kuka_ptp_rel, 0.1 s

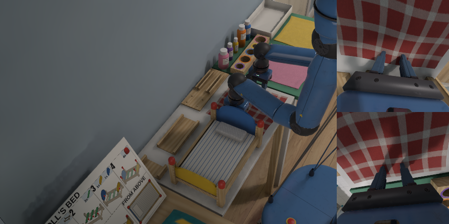R joints -24 9 82 0 -90 105, 454 -53 13, 0 0 -100, 99 14 0, 40. L joints -8 -2 94 0 -92 106, 421 166 14, 0 0 -100, -99 -14 0, 40. Torso joints 741. Base. Camera -254 1136 1312, 52 -46 -72, -72 -68 -9

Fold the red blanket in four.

R: PTP_REL {A1 0.06, A2 -0.01, A3 0.02, A4 -0.14, A5 -0.01, A6 -0.09}
R: GRIP(29.7)
L: PTP_REL {A1 0.04, A2 -0.06, A3 0.08, A4 -0.04, A5 0.02, A6 -0.04}
L: GRIP(30.2)
